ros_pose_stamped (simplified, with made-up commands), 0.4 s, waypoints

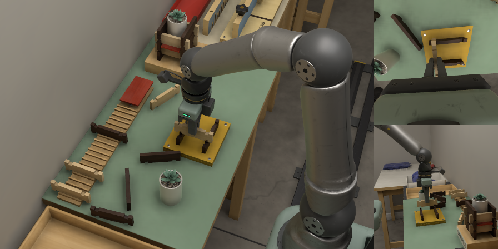R 407 -158 87, 0 0 -100, 0 -100 0, 8. Camera 113 688 1135, 23 -61 -76, -93 -37 2
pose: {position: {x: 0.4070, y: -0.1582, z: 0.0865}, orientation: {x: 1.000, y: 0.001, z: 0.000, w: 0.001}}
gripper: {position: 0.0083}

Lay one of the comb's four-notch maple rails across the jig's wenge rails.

pose: {position: {x: 0.4073, y: -0.1583, z: 0.0804}, orientation: {x: 1.000, y: 0.001, z: 0.000, w: 0.001}}
gripper: {position: 0.0003}
